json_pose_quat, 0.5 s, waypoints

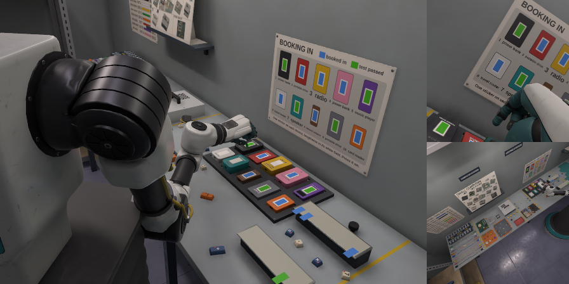R 633 -306 109, 52 -40 -76, 48 -60 64, 9, tips 15 30 124, 16 64 126, 6 43 74, -10 40 66, -21 39 60. Base. Camera -338 -344 634, 86 13 -49, 15 -99 1
{"arm": {"position": [0.633, -0.306, 0.109], "rotation": [0.298, 0.875, 0.335, 0.182], "gripper": 0.009, "thumb": [0.015, 0.030, 0.124], "index": [0.016, 0.064, 0.126], "middle": [0.006, 0.043, 0.074], "ring": [-0.010, 0.040, 0.066], "little": [-0.021, 0.039, 0.060]}, "base": [0.000, 0.000, 0.000]}

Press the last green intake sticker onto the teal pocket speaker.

{"arm": {"position": [0.633, -0.308, 0.088], "rotation": [0.298, 0.875, 0.335, 0.183], "thumb": [0.015, 0.030, 0.125], "index": [0.015, 0.063, 0.125], "little": [-0.021, 0.039, 0.059]}}
